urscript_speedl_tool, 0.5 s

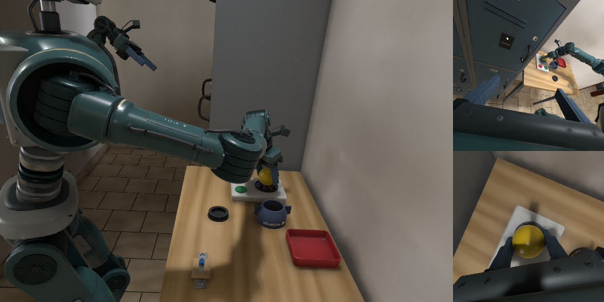R 163 465 895, 29 93 23, 63 0 -78, 56. L -274 196 1193, 78 55 -28, -13 -29 -95, 110. Base. Camera 1386, 3 40 92, 100 -7 0

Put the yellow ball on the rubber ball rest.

speedl(in_tool([-0.021, 0.004, -0.103, -0.01, -0.01, 0.01]), a=5) # right
rq_move(149) # right
speedl(in_tool([0.000, 0.000, 0.000, 0.00, 0.00, 0.00]), a=5) # left
rq_move(0) # left
set_base([0.000, 0.000, 0.000])
